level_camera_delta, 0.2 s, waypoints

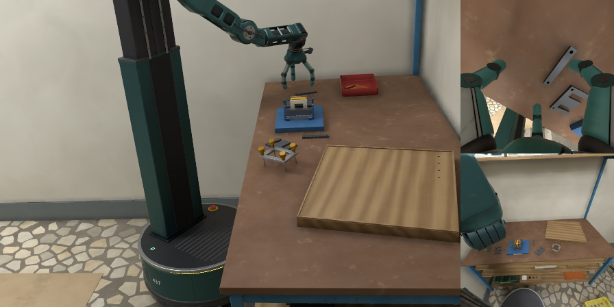R 221 725 2255, 0 100 0, 12 0 -99, 117, tips 0 -67 153, 58 33 152, -58 33 152. Base. Camera 774, -4 42 91, 99 10 0

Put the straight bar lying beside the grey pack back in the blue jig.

R503499500500499499501t500500500i500500500m500500500 B500500500
